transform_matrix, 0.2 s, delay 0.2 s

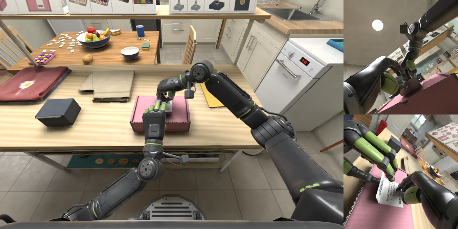R 517 35 887, 7 18 -98, 26 95 19, 0, tips 15 49 121, 22 56 126, 4 50 124, -12 51 122, -28 53 109. L 441 39 923, 94 -3 -34, -34 1 -94, 28, tips 15 -25 125, 24 -68 126, 6 -68 126, -10 -40 66, -21 -39 60. Base. Head 0 50. Camera 98 0 1302, 64 0 -77, 0 -100 0
right matrix: -0.964 0.258 0.066 0.517 0.266 0.947 0.181 0.035 -0.016 0.193 -0.981 0.887; gripper: 0.000; thumb: 0.015 0.049 0.121; index: 0.022 0.056 0.126; middle: 0.004 0.050 0.124; ring: -0.012 0.051 0.122; little: -0.028 0.053 0.109
left matrix: -0.035 -0.340 0.940 0.441 -0.999 0.008 -0.035 0.039 0.004 -0.940 -0.340 0.923; gripper: 0.028; thumb: 0.015 -0.025 0.125; index: 0.024 -0.068 0.126; middle: 0.006 -0.068 0.126; ring: -0.010 -0.040 0.066; little: -0.021 -0.039 0.060
base: 0.000 0.000 0.000
head: 0.000 0.873

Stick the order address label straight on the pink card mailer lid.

right matrix: -0.965 0.258 0.051 0.514 0.263 0.951 0.166 0.034 -0.006 0.174 -0.985 0.877; thumb: 0.019 0.077 0.104; index: 0.020 0.035 0.116; middle: 0.005 0.043 0.120
left matrix: -0.035 -0.341 0.939 0.441 -0.999 0.008 -0.035 0.038 0.004 -0.940 -0.341 0.923; gripper: 0.026; thumb: 0.015 -0.027 0.125; ring: -0.010 -0.040 0.065; little: -0.022 -0.040 0.059
